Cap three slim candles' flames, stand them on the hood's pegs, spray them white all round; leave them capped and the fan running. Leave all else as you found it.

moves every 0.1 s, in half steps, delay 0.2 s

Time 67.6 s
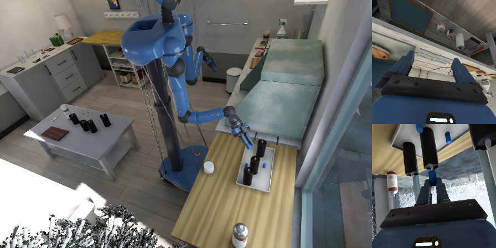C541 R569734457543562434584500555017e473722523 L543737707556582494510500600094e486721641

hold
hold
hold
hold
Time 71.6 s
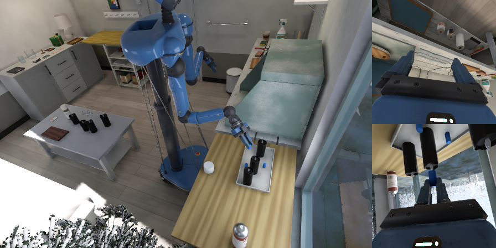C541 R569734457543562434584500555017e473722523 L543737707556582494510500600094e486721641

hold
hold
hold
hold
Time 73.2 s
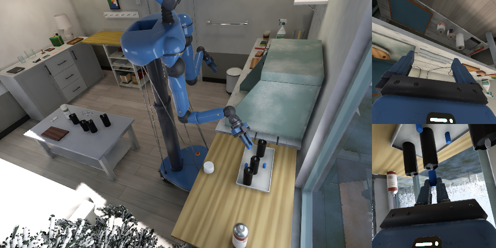C541 R569734457543562434584500555017e473722523 L543737707556582494510500600094e486721641

hold
hold
hold
hold
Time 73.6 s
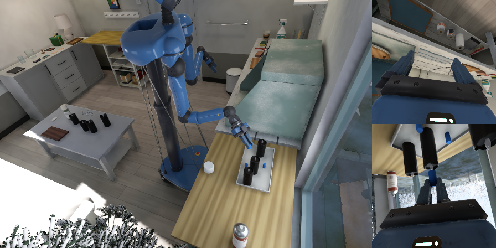C541 R569734457543562434584500555017e473722523 L543737707556582494510500600094e486721641

hold
hold
hold
hold
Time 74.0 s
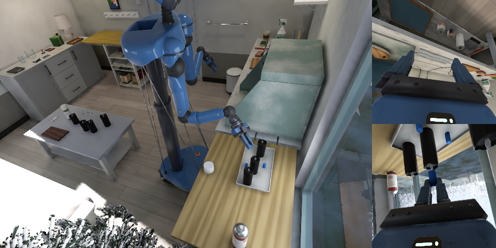C541 R569734457543562434584500555017e473722523 L543737707556582494510500600094e486721641

hold
hold
hold
hold
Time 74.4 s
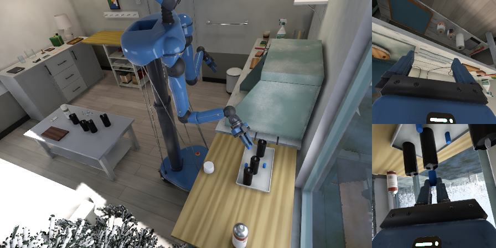C541 R569734457543562434584500555017e473722523 L543737707556582494510500600094e486721641

hold
hold
hold
hold
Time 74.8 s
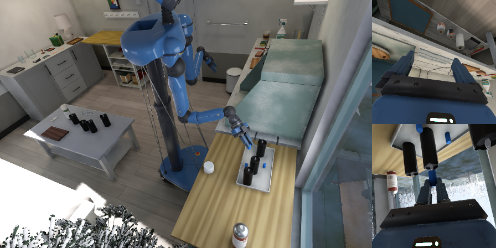C541 R569734457543562434584500555017e473722523 L543737707556582494510500600094e486721641

hold
hold
hold
hold
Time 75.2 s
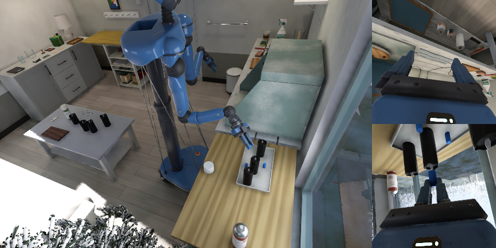C541 R569734457543562434584500555017e473722523 L543737707556582494510500600094e486721641

hold
hold
hold
hold
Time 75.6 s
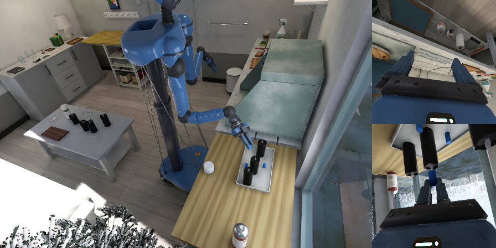C541 R569734457543562434584500555017e473722523 L543737707556582494510500600094e486721641

hold
hold
hold
hold
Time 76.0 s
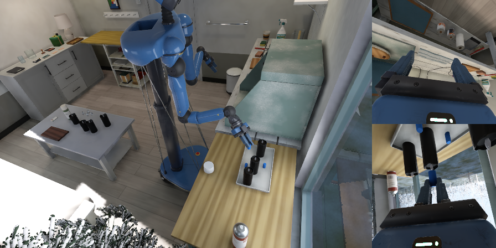C541 R569734457543562434584500555017e473722523 L543737707556582494510500600094e486721641

hold
hold
hold
hold
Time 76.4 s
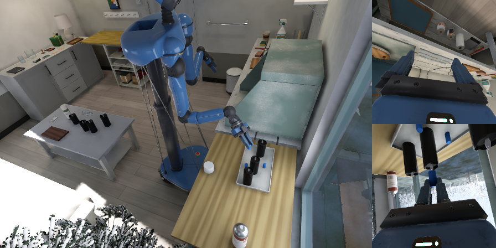C541 R569734457543562434584500555017e473722523 L543737707556582494510500600094e486721641

hold
hold
hold
hold
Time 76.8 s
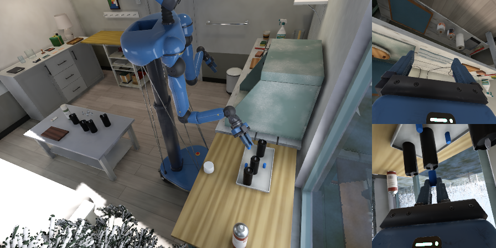C541 R569734457543562434584500555017e473722523 L543737707556582494510500600094e486721641

hold
hold
hold
hold
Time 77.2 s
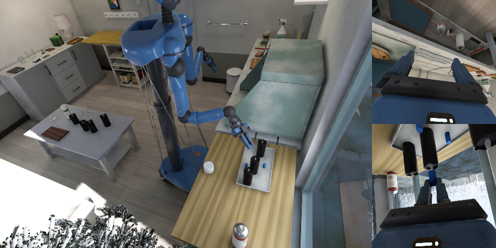C541 R569734457543562434584500555017e473722523 L543737707556582494510500600094e486721641

hold
hold
hold
hold
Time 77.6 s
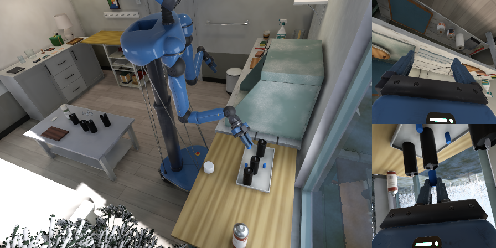C541 R569734457543562434584500555017e473722523 L543737707556582494510500600094e486721641

hold
hold
hold
hold
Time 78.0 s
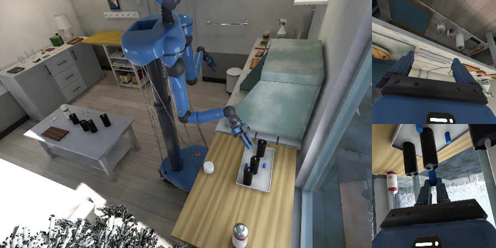C541 R569734457543562434584500555017e473722523 L543737707556582494510500600094e486721641

hold
hold
hold
hold
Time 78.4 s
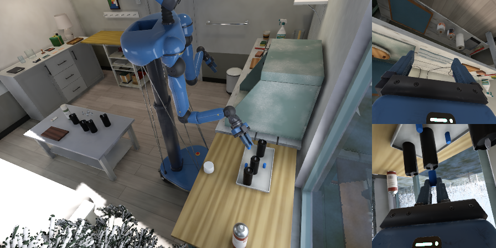C541 R569734457543562434584500555017e473722523 L543737707556582494510500600094e486721641

hold
hold
hold
hold
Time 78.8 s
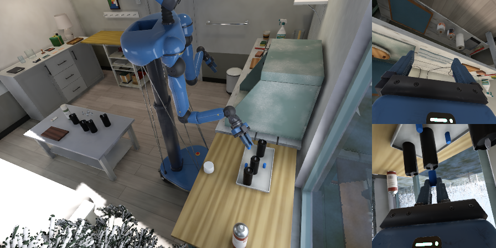C541 R569734457543562434584500555017e473722523 L543737707556582494510500600094e486721641

hold
hold
hold
hold
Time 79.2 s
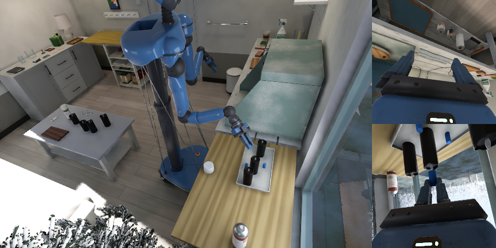C541 R569734457543562434584500555017e473722523 L543737707556582494510500600094e486721641

hold
hold
hold
hold
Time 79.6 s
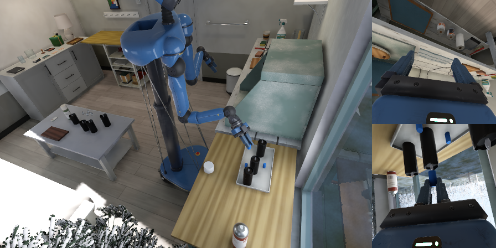C541 R569734457543562434584500555017e473722523 L543737707556582494510500600094e486721641

hold
hold
hold
hold
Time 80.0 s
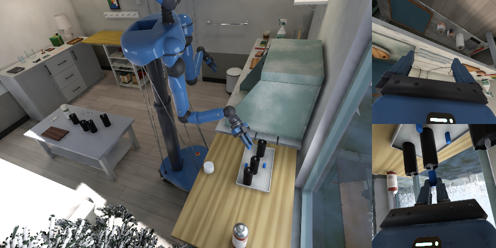C541 R569734457543562434584500555017e473722523 L543737707556582494510500600094e486721641

hold
hold
hold
hold
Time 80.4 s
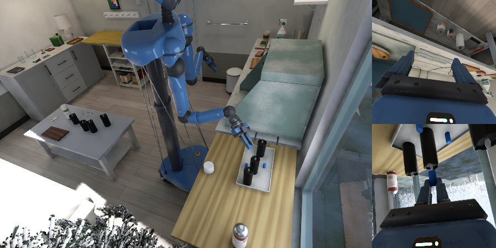C541 R569734457543562434584500555017e473722523 L543737707556582494510500600094e486721641

hold
hold
hold
hold
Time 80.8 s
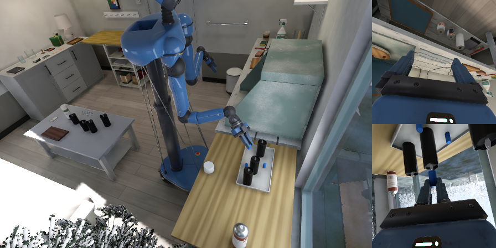C541 R569734457543562434584500555017e473722523 L543737707556582494510500600094e486721641

hold
hold
hold
hold
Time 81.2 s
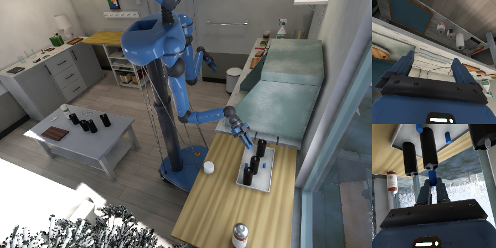C541 R569734457543562434584500555017e473722523 L543737707556582494510500600094e486721641

hold
hold
hold
hold
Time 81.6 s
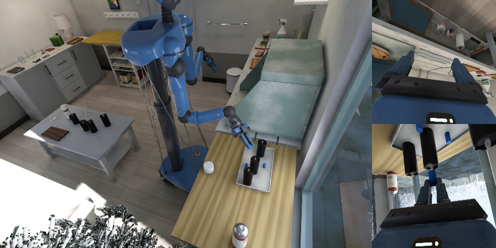C541 R569734457543562434584500555017e473722523 L543737707556582494510500600094e486721641

hold
hold
hold
hold
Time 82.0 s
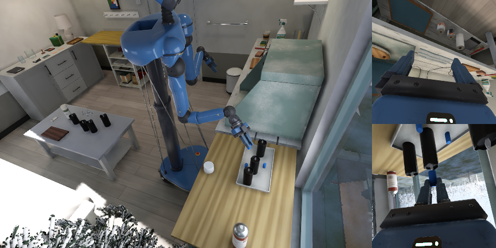C541 R569734457543562434584500555017e473722523 L543737707556582494510500600094e486721641

hold
hold
hold
hold
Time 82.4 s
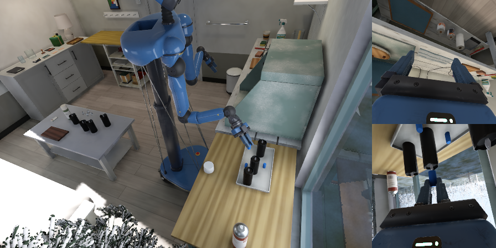C541 R569734457543562434584500555017e473722523 L543737707556582494510500600094e486721641

hold
hold
hold
hold
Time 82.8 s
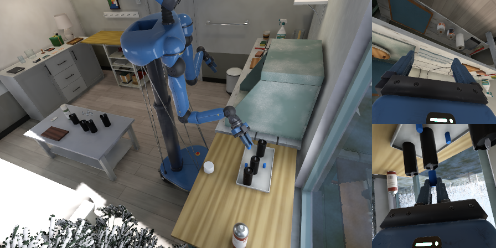C541 R569734457543562434584500555017e473722523 L543737707556582494510500600094e486721641

hold
hold
hold
hold
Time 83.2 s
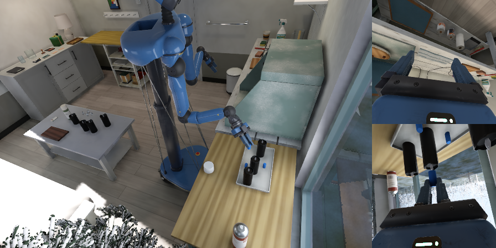C541 R569734457543562434584500555017e473722523 L543737707556582494510500600094e486721641

hold
hold
hold
hold
